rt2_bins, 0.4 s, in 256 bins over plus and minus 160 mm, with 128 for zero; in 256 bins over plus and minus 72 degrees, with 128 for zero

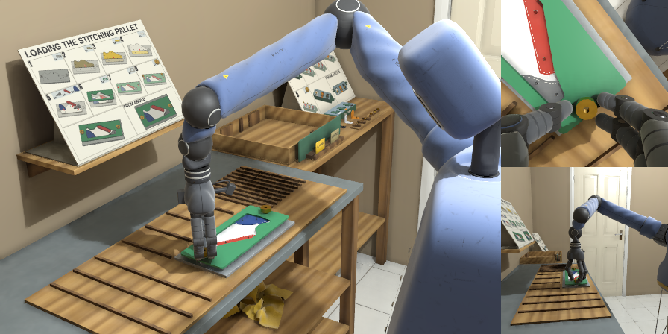R 699 -130 61, -1 0 -100, -69 72 1, 32, tips 0 -28 177, 15 26 178, -15 26 178. Base. Camera -132 906 826, 51 -77 -39, -84 -54 -3

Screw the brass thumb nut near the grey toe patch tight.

0 129 129 128 128 127 203 202 128 128 128 128 128 128 128 128 128 128 128 128
